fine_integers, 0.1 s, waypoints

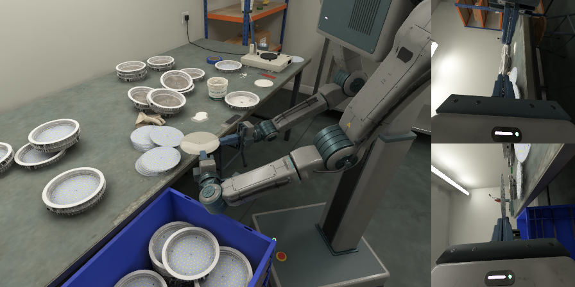R 435 -132 829, 96 26 7, 6 2 -100, 1. L 518 -65 830, 0 -100 0, -1 0 -100, 2. Camera 607 657 1412, -15 -79 -59, -98 19 -1
43469,-13178,82873,-12690,9713,-10385,149,51803,-6466,82982,144,-22191,22154,153

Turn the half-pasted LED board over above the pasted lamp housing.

43523,-13082,82827,-12660,9801,-10489,0,51806,-6411,83006,45,-22172,22260,0
